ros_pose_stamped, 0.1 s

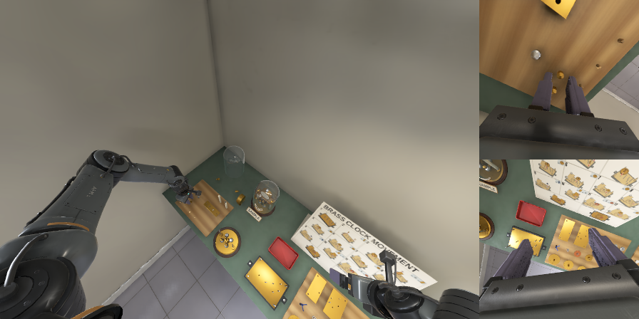R 404 -248 347, 24 9 -97, 35 -94 0, 94. L 370 498 36, 0 0 -100, -98 -21 0, 26. Base. Camera 221 40 967, 49 32 -81, 55 -84 0
right_pose: {position: {x: 0.4044, y: -0.2483, z: 0.3472}, orientation: {x: -0.976, y: -0.174, z: -0.129, w: 0.023}}
right_gripper: {position: 0.0940}
left_pose: {position: {x: 0.3704, y: 0.4977, z: 0.0363}, orientation: {x: -0.779, y: 0.627, z: -0.001, w: 0.001}}
left_gripper: {position: 0.0257}
base: {forward: 0.0000, left: 0.0000, turn_left: 0.000}

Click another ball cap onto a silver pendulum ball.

right_pose: {position: {x: 0.4041, y: -0.2485, z: 0.3472}, orientation: {x: -0.976, y: -0.174, z: -0.129, w: 0.024}}
left_pose: {position: {x: 0.3696, y: 0.4972, z: 0.0233}, orientation: {x: -0.779, y: 0.627, z: -0.001, w: 0.001}}
base: {forward: -0.0001, left: -0.0001, turn_left: 0.000}
